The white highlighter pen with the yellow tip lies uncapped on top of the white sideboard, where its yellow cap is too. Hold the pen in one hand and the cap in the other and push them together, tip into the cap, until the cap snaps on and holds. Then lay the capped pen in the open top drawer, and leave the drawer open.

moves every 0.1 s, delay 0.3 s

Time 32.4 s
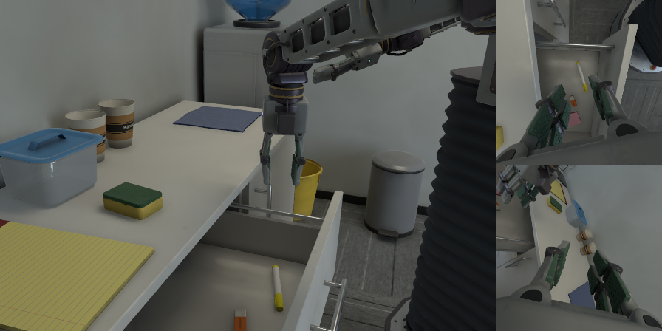C522 R537541516408531478462433563044e673504583 L516585453500600500600500502044e563493370

done
